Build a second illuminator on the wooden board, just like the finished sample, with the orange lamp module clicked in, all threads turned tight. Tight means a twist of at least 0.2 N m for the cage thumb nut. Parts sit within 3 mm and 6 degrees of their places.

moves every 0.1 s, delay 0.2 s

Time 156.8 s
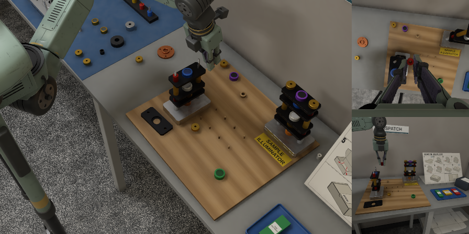C553 R517716469519596518570499429014e437677513

hold
hold
hold
R501502501500500501500
R501504501499500502500
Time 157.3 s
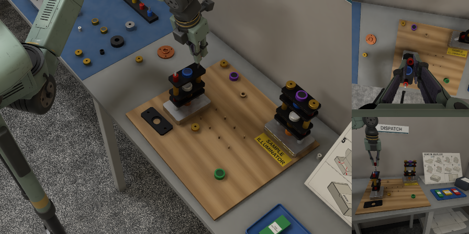C553 R510716474518597519572500431014e430678516

R501507501
R500510501
R500513500
R500516500
R500518500e501512505
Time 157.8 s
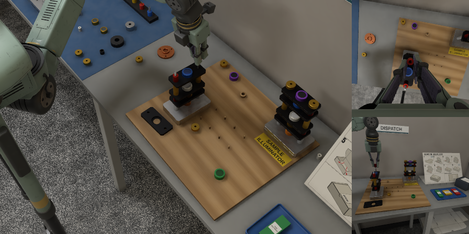C553 R511719474516597518572501431014e431679517

R500518500
R500514500
R500507500500500500513
R500502500
hold
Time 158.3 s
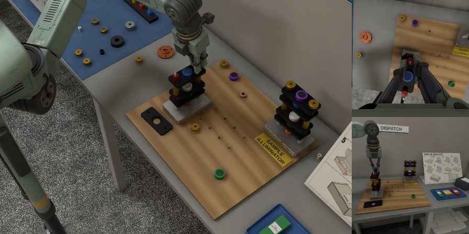C553 R511727474516597518572501431014e431683518

hold
hold
hold
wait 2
Re497493498
Re492480494
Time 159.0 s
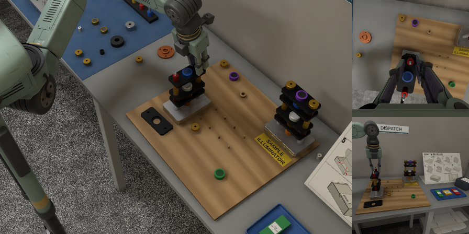C553 R511727474516597518572501431027e431683519

Re487469490
Re486466487
Re487466485
Re489471486
Re492480490
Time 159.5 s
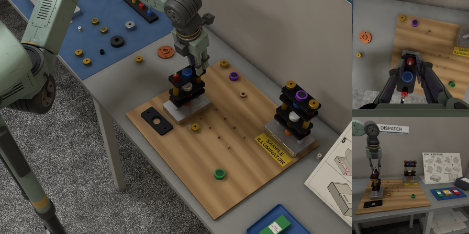C553 R511727474516597518572501431027e427673515

R500500500
hold
hold
hold
R500493500e501505503
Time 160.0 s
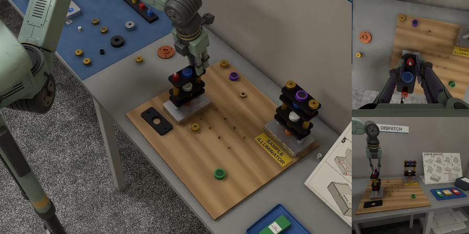C553 R511727474516597518572501431027e424665511

R499486499499502500500e503513508
R493479496499507501500e503521513
R485475493499514502527e502527516
R474470487498522503500e498527516
R466470483498528504500e492519512
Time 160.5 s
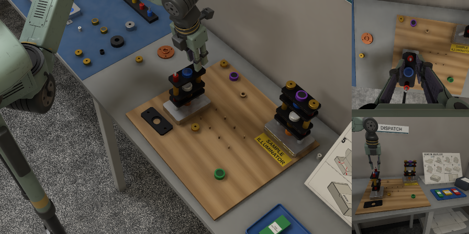C553 R509721473517597516567500426027e425669514

R462478481498533504500
R461489480498535505500
R464504482499536506500
R469517484499536506500e498521509
R476528487500537506500e495516508
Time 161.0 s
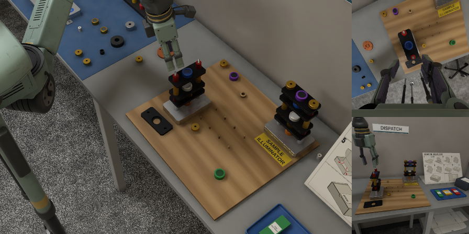C553 R493710465516599505527500404054e421680520

R481535490500537506500e494513506
R486541492501536506500e496512505
R489545494502535506500e501514504
R492549496502533505500e506522505
R494551497502530504500
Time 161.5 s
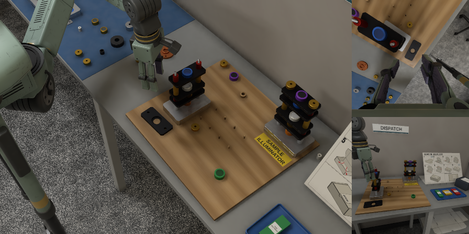C553 R481727458506600497457500410054e418688524

R497548498502523502500
R499542499501515501500
R499538500501508500500
R500537500
R500531500500500500500
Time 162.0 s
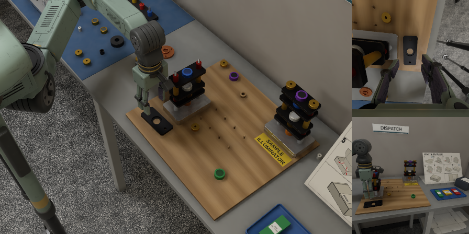C553 R479751457500600500425499434054e422701527

R500523500
R500512500
hold
R500500500
hold
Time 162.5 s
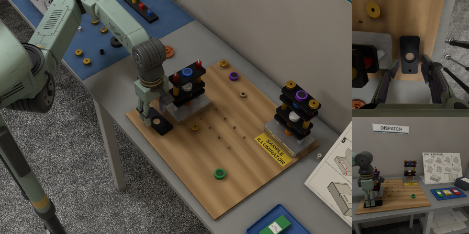C553 R479763457500600500424500435054e422707527

hold
R500504501
R500508501
R500510500
R500510500500500500460
R500507500500500500460
R500503500500500500460
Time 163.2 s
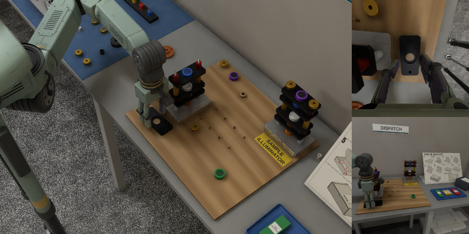C553 R479765458500600500424500435054e422709528

R500501500500500500460
R500501500500500500490
R500501500500500500490
R500501500500500500490
hold
